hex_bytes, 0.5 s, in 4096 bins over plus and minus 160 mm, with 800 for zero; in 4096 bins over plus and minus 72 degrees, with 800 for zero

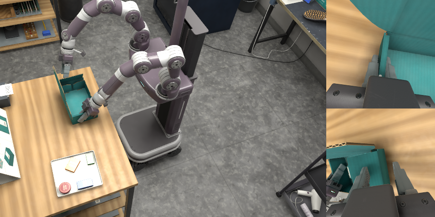R -365 1482 1248, -11 85 -51, -39 43 81, 51. L -252 1566 1010, -59 76 -28, -43 0 90, 13. Base. Camera 2400, 11 81 58, 99 -13 0

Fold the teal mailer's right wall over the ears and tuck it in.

7737929B084A7F68162D680B800802800800800F50800800800
